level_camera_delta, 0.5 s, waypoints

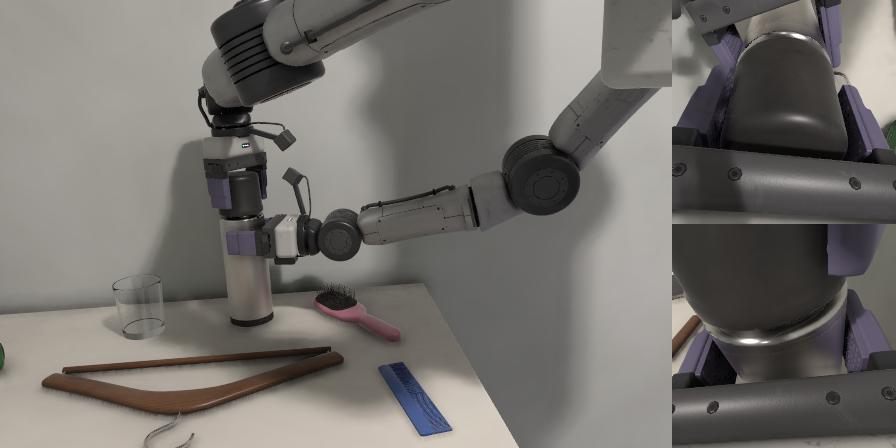R -178 252 964, -99 0 15, 15 0 99, 74. L -174 183 964, 0 100 0, -60 0 -80, 73. Camera 408, -1 24 97, 100 6 0

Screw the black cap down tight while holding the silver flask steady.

R501500500500498500487 L501503500500530500487
